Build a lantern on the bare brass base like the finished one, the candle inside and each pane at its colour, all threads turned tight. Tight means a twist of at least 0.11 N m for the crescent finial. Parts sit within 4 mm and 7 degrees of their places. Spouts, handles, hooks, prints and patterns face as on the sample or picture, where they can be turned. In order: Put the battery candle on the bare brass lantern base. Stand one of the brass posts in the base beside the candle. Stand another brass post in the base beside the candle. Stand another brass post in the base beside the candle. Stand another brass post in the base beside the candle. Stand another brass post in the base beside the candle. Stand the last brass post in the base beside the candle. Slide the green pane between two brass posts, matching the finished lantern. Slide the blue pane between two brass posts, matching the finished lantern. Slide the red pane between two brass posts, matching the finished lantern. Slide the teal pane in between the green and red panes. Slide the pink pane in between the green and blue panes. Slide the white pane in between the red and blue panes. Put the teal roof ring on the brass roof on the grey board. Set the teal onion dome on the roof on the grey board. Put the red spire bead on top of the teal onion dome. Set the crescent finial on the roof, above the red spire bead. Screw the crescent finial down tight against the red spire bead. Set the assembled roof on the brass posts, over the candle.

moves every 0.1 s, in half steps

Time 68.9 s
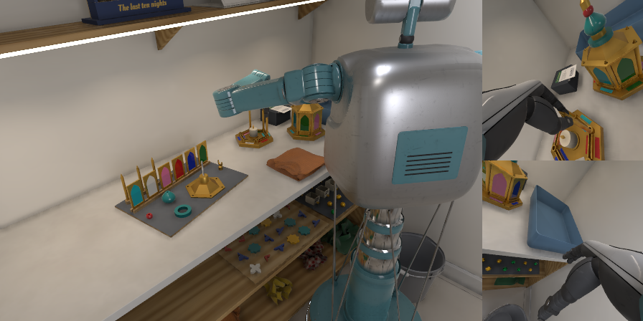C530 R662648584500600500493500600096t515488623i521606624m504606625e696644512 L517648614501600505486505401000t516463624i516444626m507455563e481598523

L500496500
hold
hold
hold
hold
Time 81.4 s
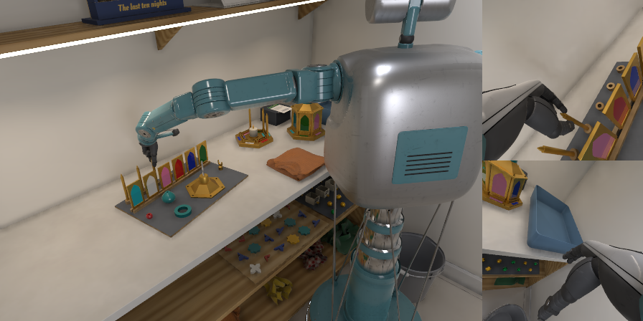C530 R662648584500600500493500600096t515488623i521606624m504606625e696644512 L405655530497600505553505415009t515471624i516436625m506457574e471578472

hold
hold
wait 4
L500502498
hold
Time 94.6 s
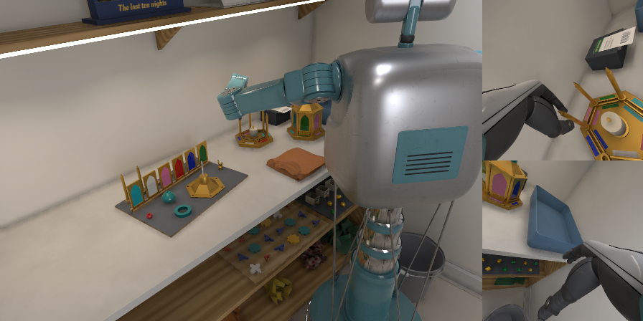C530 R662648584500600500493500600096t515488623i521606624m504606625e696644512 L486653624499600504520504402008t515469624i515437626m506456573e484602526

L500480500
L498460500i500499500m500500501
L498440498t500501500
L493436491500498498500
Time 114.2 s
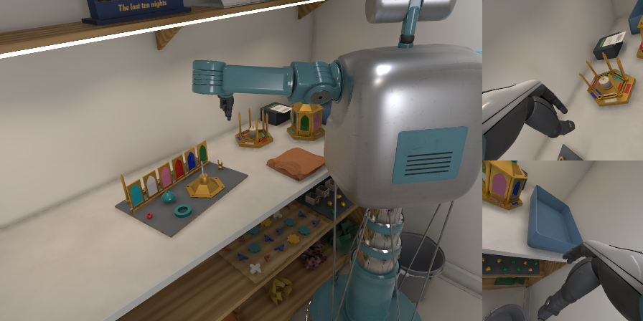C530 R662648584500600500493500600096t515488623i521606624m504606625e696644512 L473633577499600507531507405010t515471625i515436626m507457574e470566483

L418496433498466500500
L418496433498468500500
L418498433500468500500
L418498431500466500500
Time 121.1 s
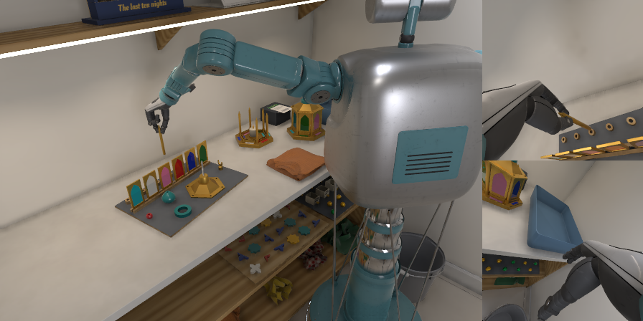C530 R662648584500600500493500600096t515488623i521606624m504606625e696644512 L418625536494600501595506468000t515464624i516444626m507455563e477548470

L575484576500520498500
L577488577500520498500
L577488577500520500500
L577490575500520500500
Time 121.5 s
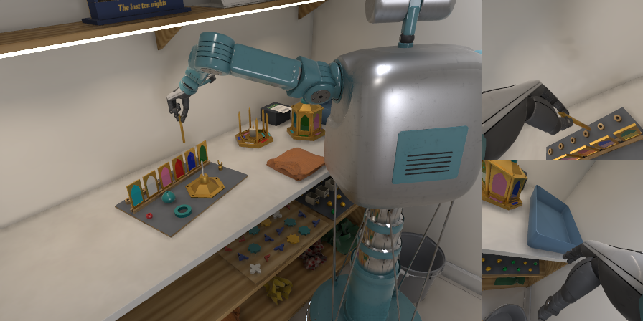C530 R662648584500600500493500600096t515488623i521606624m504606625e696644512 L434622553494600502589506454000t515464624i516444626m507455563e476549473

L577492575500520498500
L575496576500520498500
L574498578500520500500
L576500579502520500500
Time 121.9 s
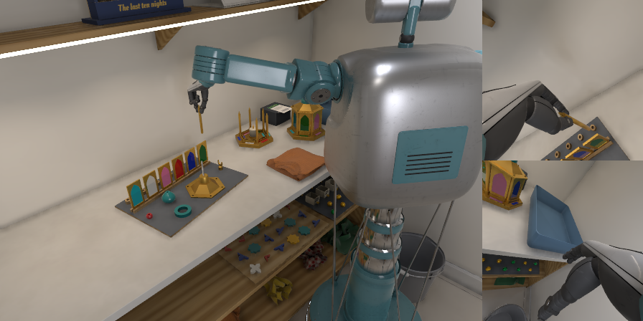C530 R662648584500600500493500600096t515488623i521606624m504606625e696644512 L451621569495600502581505441000t515464624i516444626m507455563e472557480

L577502577502522500500
L577504577500522500500
L575508576500520500500
L575512576500518498500
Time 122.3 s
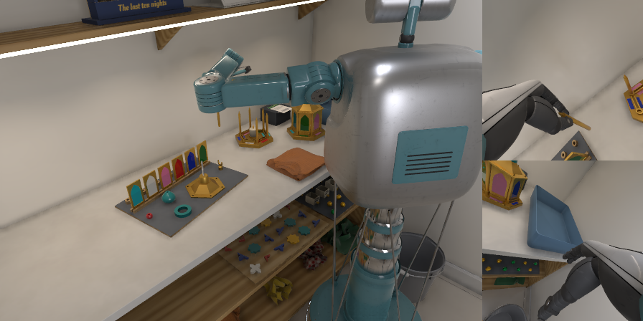C530 R662648584500600500493500600096t515488623i521606624m504606625e696644512 L467622586495600503571506430000t515464624i516444626m507455563e470581493

L577516577500520498500
L575524574500520500500
L572534568502520502500
L561544558502518500500
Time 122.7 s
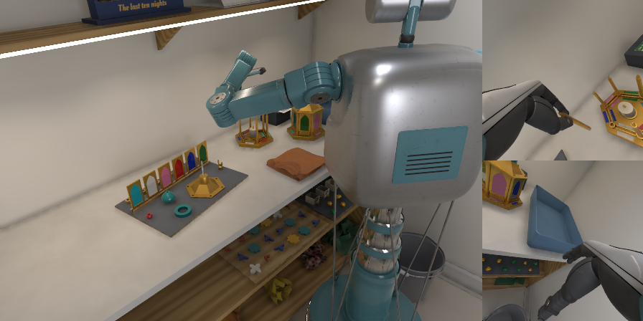C530 R662648584500600500493500600096t515488623i521606624m504606625e696644512 L483628601496600504560506420000t515464624i516444626m507455563e477600511

L548554549500516500500
L536560535500514500500
L523560521502508500500
L511554509502504500500t503489497
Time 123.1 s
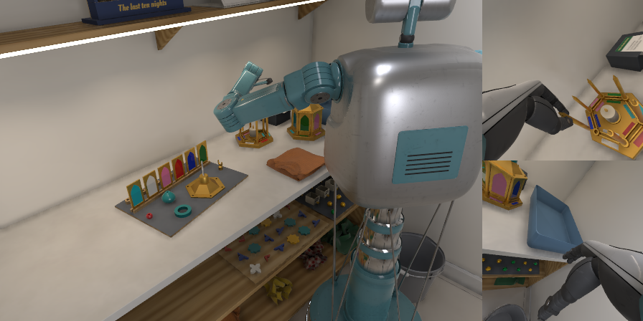C530 R662648584500600500493500600096t515488623i521606624m504606625e696644512 L489639608496600504553506416000t515464624i516444626m507455563e482608517

L504544503
L500530500e499504496
L500516500
L500506500
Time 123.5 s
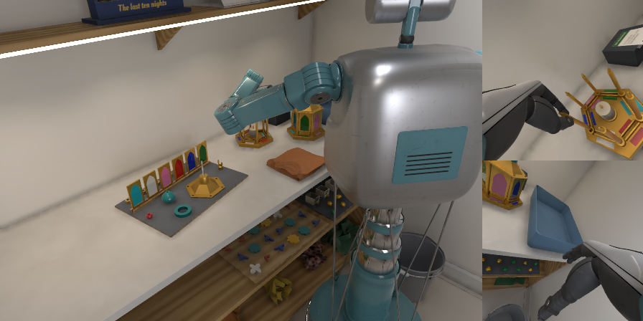C530 R662648584500600500493500600096t515488623i521606624m504606625e696644512 L490646608496600505553506415000t517464625i516444626m507455563e482609516

hold
Lt500489497
hold
hold
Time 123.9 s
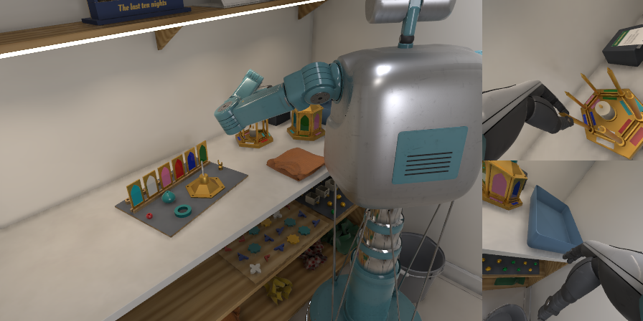C530 R662648584500600500493500600096t515488623i521606624m504606625e696644512 L490647608496600505553506415000t516464625i516444626m507455563e482610516

hold
L498500500498500500500
hold
L500502502498500500500
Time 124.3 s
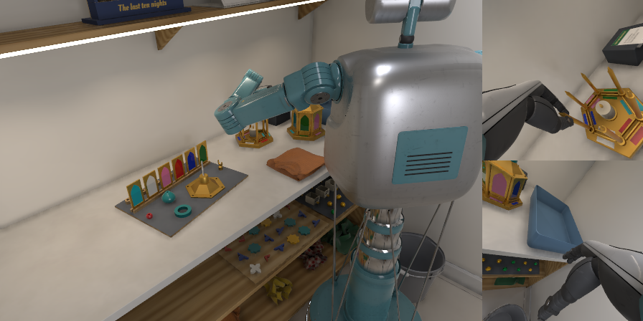C530 R662648584500600500493500600096t515488623i521606624m504606625e696644512 L489647608496600504553505415000t516464625i516444626m507455563e482609516

L500502502498500500500
L498502500498500500500
L498502500498500500500
hold
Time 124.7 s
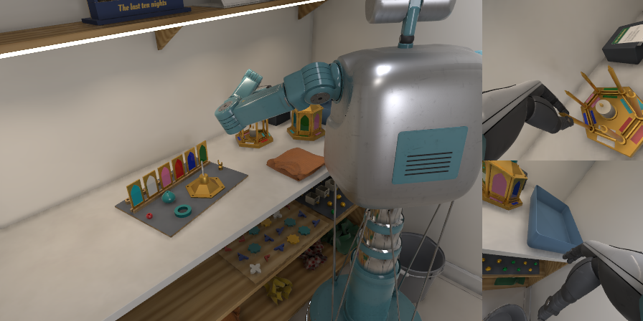C530 R662648584500600500493500600096t515488623i521606624m504606625e696644512 L489647608496600502553504415000t516464625i516444626m507455563e482610516

hold
hold
hold
hold
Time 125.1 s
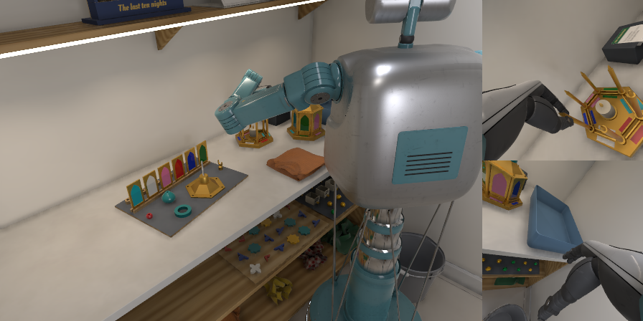C530 R662648584500600500493500600096t515488623i521606624m504606625e696644512 L489647608496600502553504415000t516464625i516444626m507455563e483610517

hold
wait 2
L502500500
L502502498
hold
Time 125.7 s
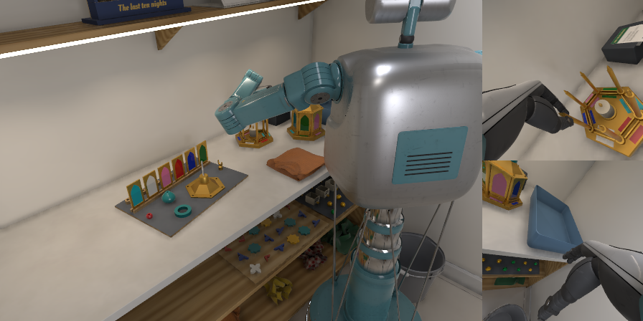C530 R662648584500600500493500600096t515488623i521606624m504606625e696644512 L489648608496600502553504415000t516464625i516444626m507455563e483610517

hold
hold
hold
hold
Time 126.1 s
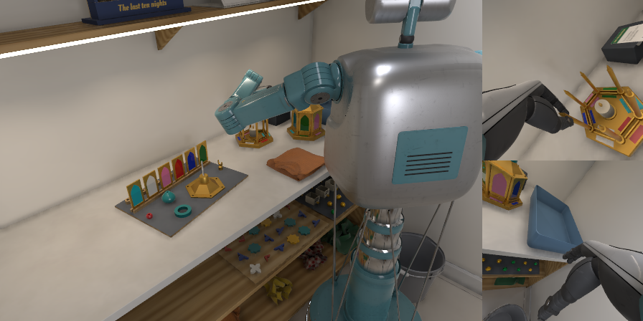C530 R662648584500600500493500600096t515488623i521606624m504606625e696644512 L489648608496600502553504415000t516464625i516444626m507455563e483610516

hold
hold
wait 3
L502500498
L502502498t500489496
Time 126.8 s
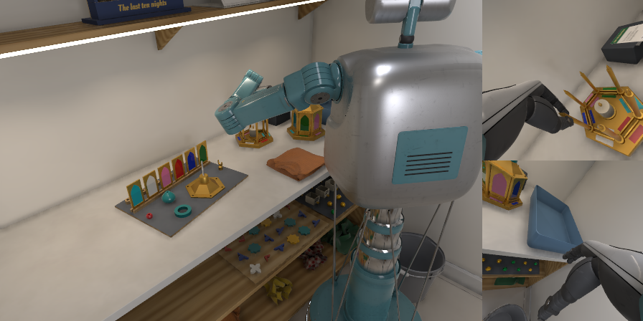C530 R662648584500600500493500600096t515488623i521606624m504606625e696644512 L490648608496600502553504415000t516464625i516444626m507455563e483610516

hold
L500502500
L500502500
L500504500
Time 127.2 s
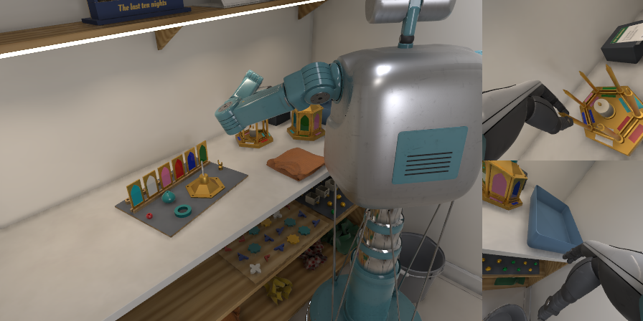C530 R662648584500600500493500600096t515488623i521606624m504606625e696644512 L490648608496600502553504415000t516464624i516444626m507455563e483610516

L500504500
L500504500
L500504500
L500504500
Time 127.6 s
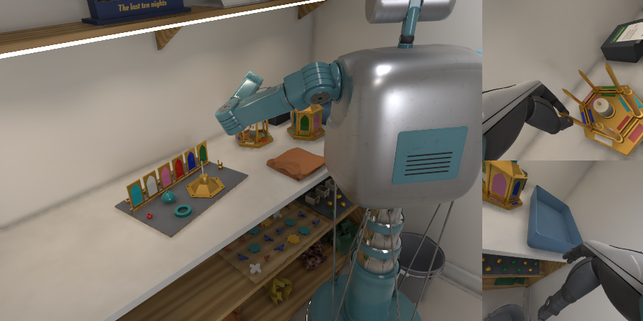C530 R662648584500600500493500600096t515488623i521606624m504606625e696644512 L490649608496600502553504415000t516464624i516444626m507455563e483610516

L500506502
L500508502
hold
hold
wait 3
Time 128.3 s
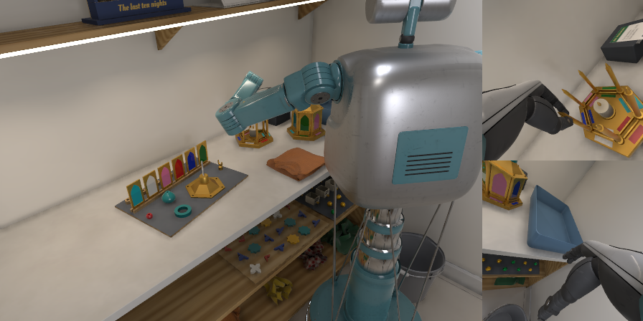C530 R662648584500600500493500600096t515488623i521606624m504606625e696644512 L490650608496600503553504415000t516463624i516444626m507455563e483611516

L500500500
L500494500
L500490500
L500488500
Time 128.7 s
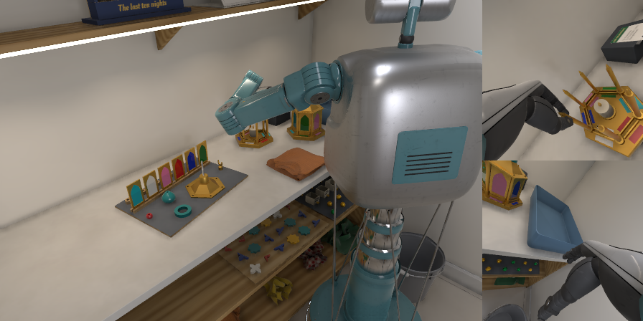C530 R662648584500600500493500600096t515488623i521606624m504606625e696644512 L490649608496600502553504415000t516464624i516444626m507455563e483610517

L500490500
hold
hold
hold
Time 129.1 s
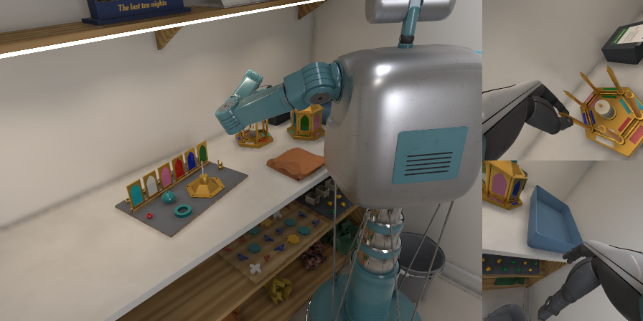C530 R662648584500600500493500600096t515488623i521606624m504606625e696644512 L489647608496600502553504415000t516464624i516444626m507455563e483610517

hold
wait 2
L500502500
L498504500
L498504500
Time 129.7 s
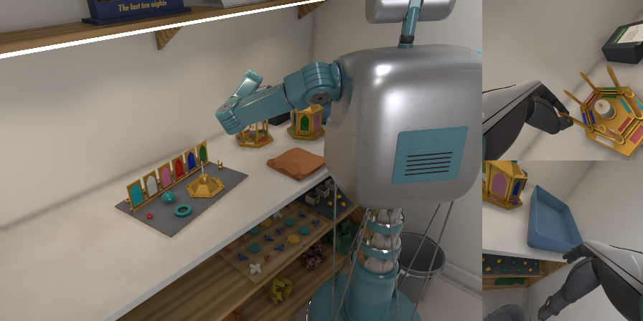C530 R662648584500600500493500600096t515488623i521606624m504606625e696644512 L489648608496600502553504415000t516464624i516444626m507455563e483610517

L500504500
L500504502
L500504502
L498502500
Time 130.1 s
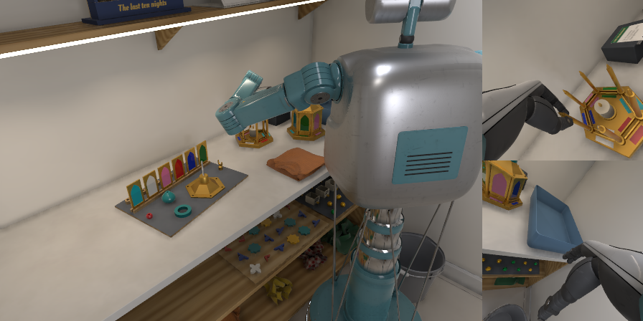C530 R662648584500600500493500600096t515488623i521606624m504606625e696644512 L489649609497600502553504415000t516464624i516444626m507455563e483610517

L498504500
L500504500
L502506500
L502506498
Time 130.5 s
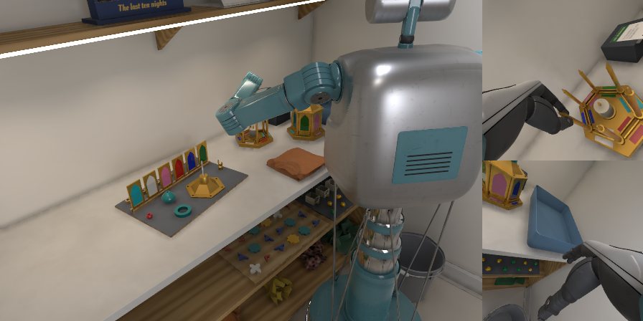C530 R662648584500600500493500600096t515488623i521606624m504606625e696644512 L489650609496600502553504415000t516464624i516444626m507455563e483611516

L500506498
hold
L500504500
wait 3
Lt501487496i503516494
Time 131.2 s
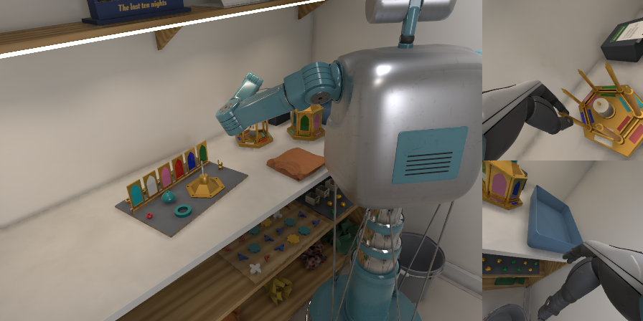C530 R662648584500600500493500600096t515488623i521606624m504606625e696644512 L489650608496600502553504415000t516464624i516444626m507455563e483611516

Lt501486495
L500508500
L500512500
L500516498
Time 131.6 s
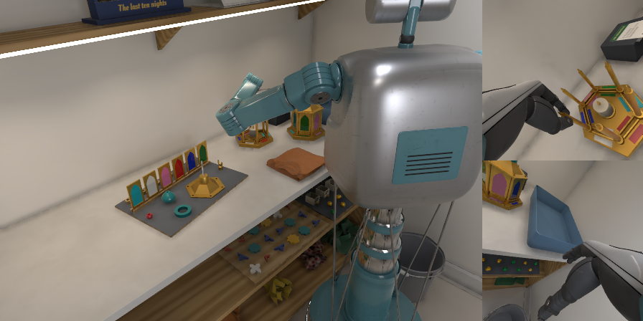C530 R662648584500600500493500600096t515488623i521606624m504606625e696644512 L489651609496600502553504415000t515463624i518444626m507455563e483611516

L500518498
L500520498
L500522498
hold
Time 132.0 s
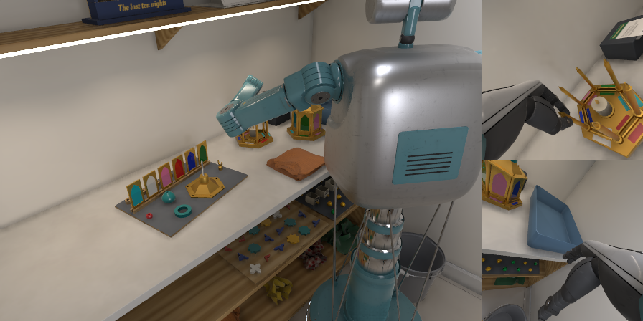C530 R662648584500600500493500600096t515488623i521606624m504606625e696644512 L489653608496600503553504415000t515463624i518444626m507455563e483612516

Lt503486495i501516493
L500506500
L500500500
L500500498
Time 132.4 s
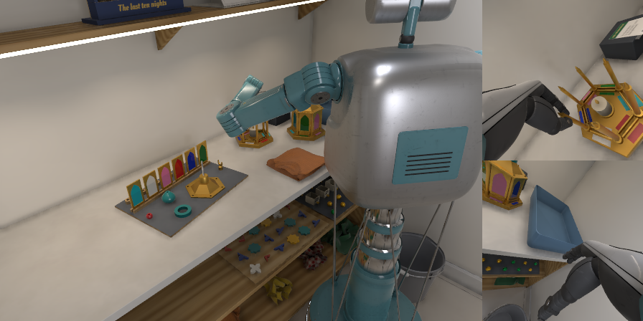C530 R662648584500600500493500600096t515488623i521606624m504606625e696644512 L489653609496600503553504415000t514464624i517445626m507455563e484612516

L500500498t505485495i502515494
hold
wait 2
Lt502492498i500508497
Lt499500500i499500500
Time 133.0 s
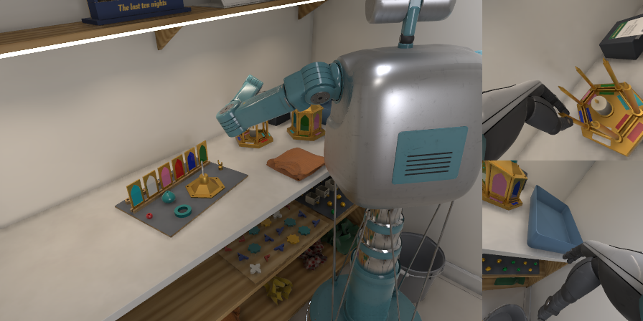C530 R662648584500600500493500600096t515488623i521606624m504606625e696644512 L489653608496600502553504415000t515464624i517445626m507455563e483612516

Lt500501500i500499500
Lt500501500i500498500
Lt501502500i501498500
Lt500503500i500497500
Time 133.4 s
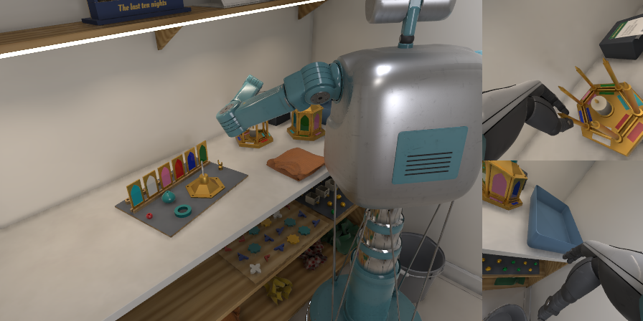C530 R662648584500600500493500600096t515488623i521606624m504606625e696644512 L489653608496600502553504415003t515466625i517442626m507455563e483612516

Lt500504500i500496500
Lt500502500i499496500m500501503
Lm500501507
Li499499500m500502508
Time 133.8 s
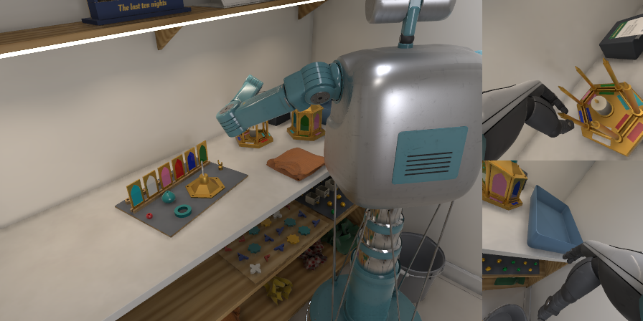C530 R662648584500600500493500600096t515488623i521606624m504606625e696644512 L489653608496600502553504415007t515469625i516438626m507456567e483612516

Lm500500504
Li499500500m499500502
Lm499500502
hold
Lm500500502
L500494500m500500502
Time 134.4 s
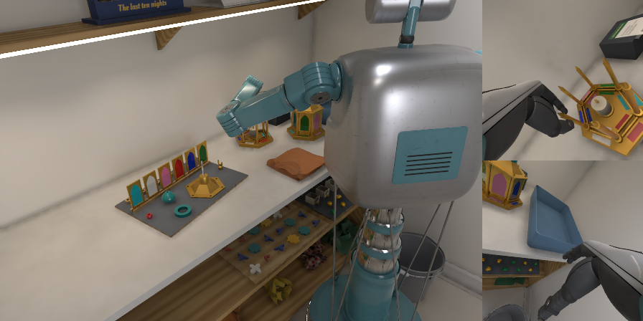C530 R662648584500600500493500600096t515488623i521606624m504606625e696644512 L489653608496600502553504415007t515469625i516438626m506457572e483612516

L500482500m500500502
L500466500m500499502
L500450500
L500450500
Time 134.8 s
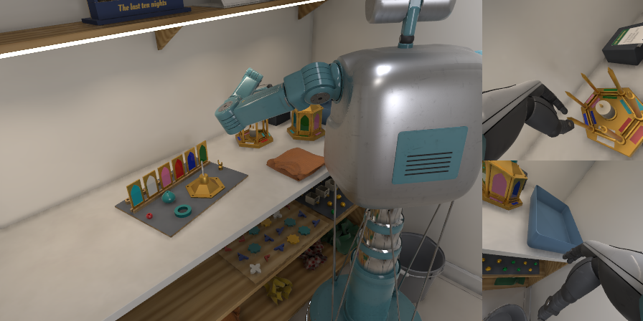C530 R662648584500600500493500600096t515488623i521606624m504606625e696644512 L489645608496600502553504415007t515469625i515438626m506456574e483610517

L500464500
L500480502
L500492500
hold
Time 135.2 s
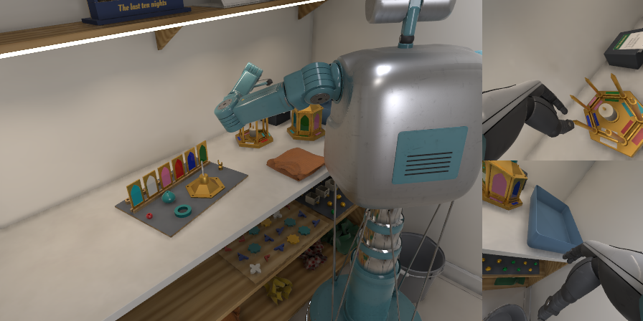C530 R662648584500600500493500600096t515488623i521606624m504606625e696644512 L489641608496600502553504415007t515469625i515438626m506456574e482608518

L500500500
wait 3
Lt500504501i500493501m500500504
Lt500517502i499479502m499495522
Lt500532501i502469501m498472544
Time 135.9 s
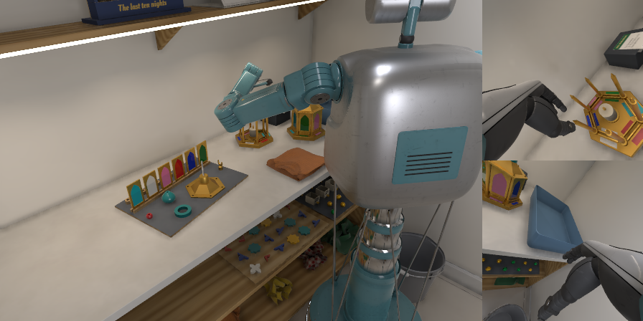C530 R662648584500600500493500600096t515488623i521606624m504606625e696644512 L489641608496600502553504415015t515473625i515431627m506456580e482608518

Lt500538498i505465498m497449545
Lt500529496i506475496m499447529
hold
Lm501480500
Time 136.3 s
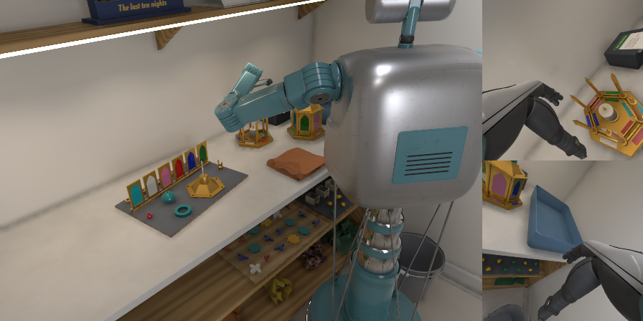C530 R662648584500600500493500600096t515488623i521606624m504606625e696644512 L489641608496600502553504415094t515510623i520398625m504403625e482608518

Lm500490500
Lm500494500
L498496498t500490502i500502500m500506500
L495486495500498498500t500485502i500507500m500512500
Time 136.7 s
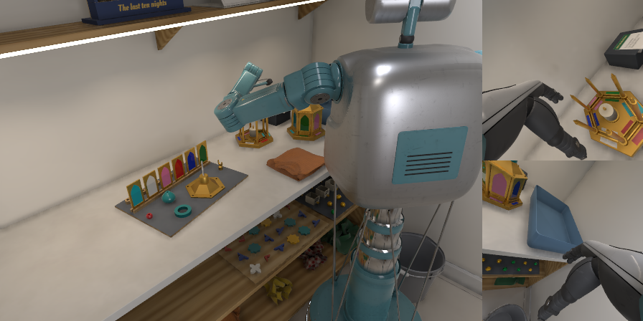C530 R662648584500600500493500600096t515488623i521606624m504606625e696644512 L489641608496600502553504415096t515511623i521399626m504395625e482608517

L486476484500494498500t500483501i500509500m500512500
L465472461500490500500t500487500m500512500
L445474440500486500500t500489500i500508499m500512500e463460443
L433480427500484498500t500488500i500510500m500512500e457442426
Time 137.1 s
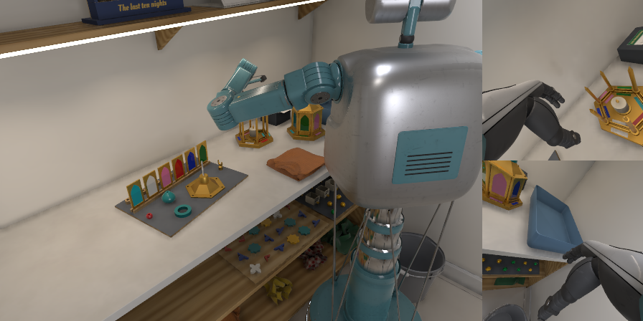C530 R662648584500600500493500600096t515488623i521606624m504606625e696644512 L481635599497600502560504420064t515491624i521411626m504413625e477603510

L428490422500484498500t500485500i500510500m500512500e459428416
L426498420500484500500i501511500m500512500e465406415
L428502420500484500500t500491500i500511500m500512500
L430506422500484500500t500491500i500512500m500512500
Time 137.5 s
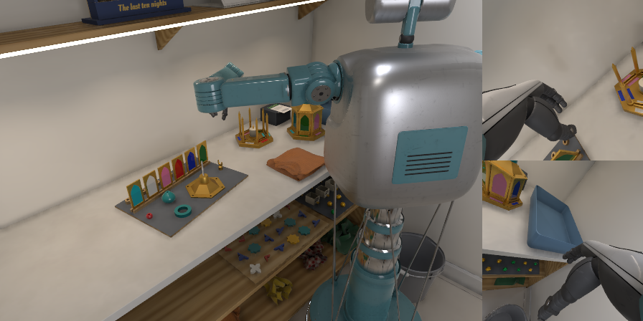C530 R662648584500600500493500600096t515488623i521606624m504606625e696644512 L465635581497600503569504428037t515477624i521424626m504427625e469581492

L430512422498484498500t500491500i500513500m500511500e508356457
L428520422500482498500t500497500i500506500m500505500e516398470
L431530426500482500500t500497500i500507500m500504500
L447542443500486500500t501498499i500503499
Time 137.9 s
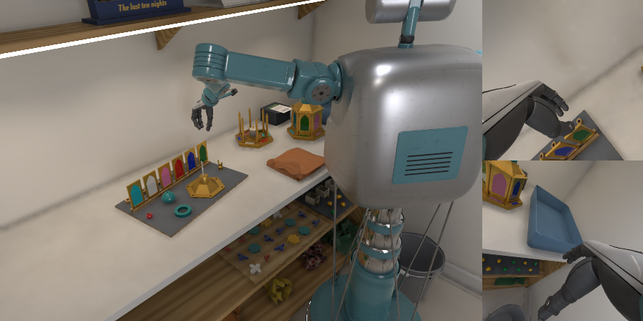C530 R662648584500600500493500600096t515488623i521606624m504606625e696644512 L450640565498600502578503437022t515472625i521434626m504435625e472558485

L467546463500490500500t500501500m500501500
L484540484500494500500t500499499i500503499m500501499
L497528496t500494499i500505499m500502499
L500514500t501488497i500508498m500504498
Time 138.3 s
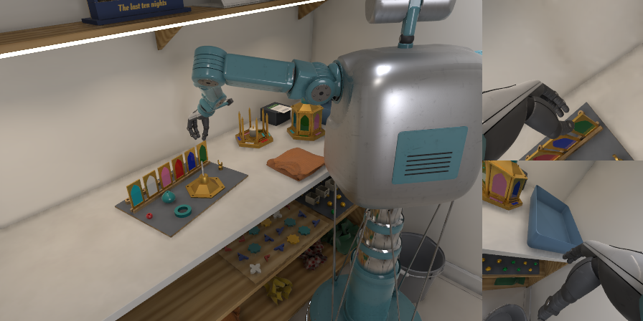C530 R662648584500600500493500600096t515488623i521606624m504606625e696644512 L447647562498600502580503440018t515470624i521438625m504437625e471560485

Lt500502501i500498501m500499501
Lt500504501i500496501m500499501
hold
hold
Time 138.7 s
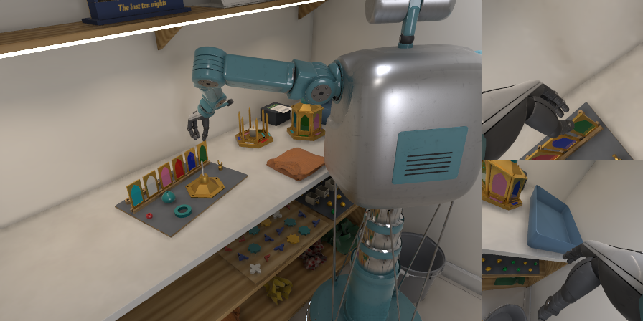C530 R662648584500600500493500600096t515488623i521606624m504606625e696644512 L447648562498600502580503440017t515469624i521437625m504437625e471560485

L500508498
L498518498
L498530498498502502500
L500536500
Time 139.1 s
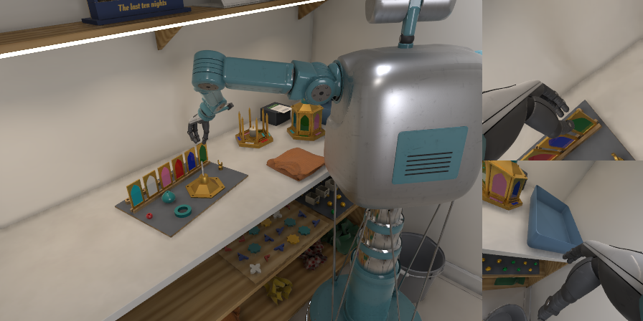C530 R662648584500600500493500600096t515488623i521606624m504606625e696644512 L447652562497600501579503439018t515470624i521436625m504437625e471563485

L500532500500500500500
L500520498
L500510498
L500502500
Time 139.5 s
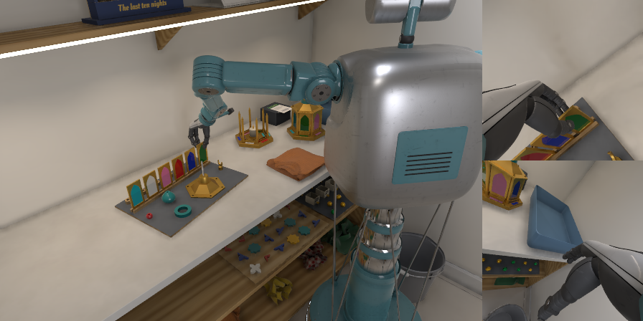C530 R662648584500600500493500600096t515488623i521606624m504606625e696644512 L447656561497600502580503439018t515470624i521436625m504437625e470566486

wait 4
L500498502
hold
hold
hold
Lt500496500i500504500m500505500
